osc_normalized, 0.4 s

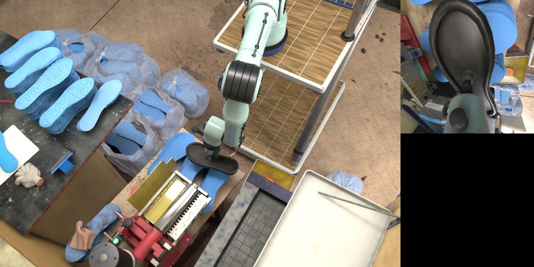R 709 -63 147, 29 -10 -95, -96 -6 -28, 0. Camera 1135 332 1475, -34 -32 -88, -54 83 -10

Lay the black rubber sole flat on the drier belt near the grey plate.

[-0.042, 0.475, 0.199, -0.008, -0.001, 0.423, 1.00]
